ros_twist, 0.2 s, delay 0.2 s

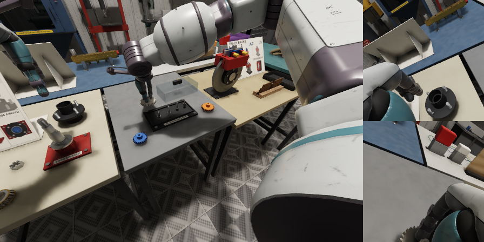R 765 -326 80, 2 0 -100, 77 -64 1, 12, tips 22 42 153, 30 74 155, 6 75 155. L 798 -5 262, 0 0 -100, -100 0 0, 119, tips 22 14 152, 30 -130 154, 6 -130 154. Base. Camera 235 -58 445, 52 -51 -68, -70 -72 0

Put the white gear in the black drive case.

right_twist: {linear: {x: -0.173, y: 0.011, z: 0.019}, angular: {x: 0.00, y: -0.01, z: 0.03}}
right_gripper: {position: 0.000}
right_thumb: {thumb_x: 0.000, thumb_y: 0.000, thumb_z: 0.000}
right_index: {index_x: 0.000, index_y: 0.000, index_z: 0.000}
right_middle: {middle_x: 0.000, middle_y: 0.000, middle_z: 0.000}
left_twist: {linear: {x: 0.000, y: 0.000, z: 0.000}, angular: {x: 0.00, y: 0.00, z: 0.00}}
left_gripper: {position: 0.119}
left_thumb: {thumb_x: 0.000, thumb_y: 0.000, thumb_z: 0.000}
left_index: {index_x: 0.000, index_y: 0.000, index_z: 0.000}
left_middle: {middle_x: 0.000, middle_y: 0.000, middle_z: 0.000}
cmd_vel: {linear: {x: 0.000, y: 0.000}, angular: {z: 0.00}}
